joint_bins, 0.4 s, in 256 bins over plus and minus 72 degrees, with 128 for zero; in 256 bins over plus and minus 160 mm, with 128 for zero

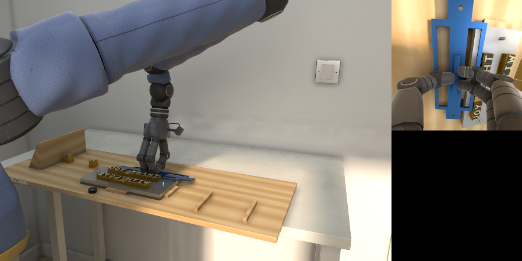R joints 113 31 -121 113 -69 23 -15, 642 -148 33, -23 -1 -97, -97 -5 23, 3, tips 0 -15 158, 15 11 159, -15 11 159. Torso joints 628. Base. Camera -232 -723 447, 87 42 -26, 44 -90 1

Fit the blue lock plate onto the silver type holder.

129 128 127 128 129 129 128 0 128 128 128 128 128 128 128 128 128 129 128 128 128
